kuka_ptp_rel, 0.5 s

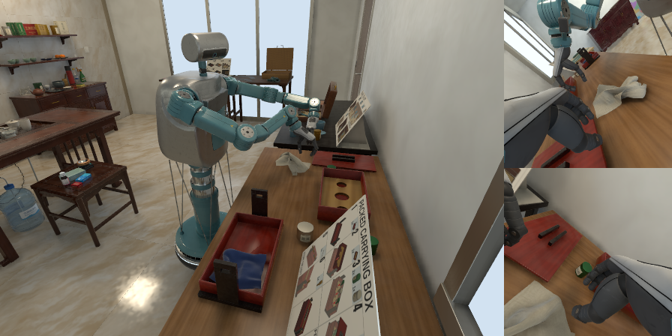R joints 68 -2 -63 72 17 -90 68, 596 23 110, 0 1 -100, 99 -17 0, 42, tips 15 18 125, 21 75 125, 4 75 125. L joints 79 32 -74 44 122 -75 -86, 597 212 95, 0 -17 -98, -4 98 -17, 31, tips 15 -24 125, 21 -70 126, 4 -69 125. Torso joints 279. Base. Camera 654 -1210 664, -24 85 -47, 97 26 -3

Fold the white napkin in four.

R: PTP_REL {A1 -0.04, A2 0.17, A3 0.08, A4 0.03, A5 0.08, A6 0.14, A7 -0.08}
R: GRIP(42.7)
L: PTP_REL {A1 0.08, A2 -0.26, A3 -0.07, A4 -0.26, A5 -0.07, A6 -0.01, A7 0.05}
SET_base({forward -13.5, left 85.3, turn_left 0.23})
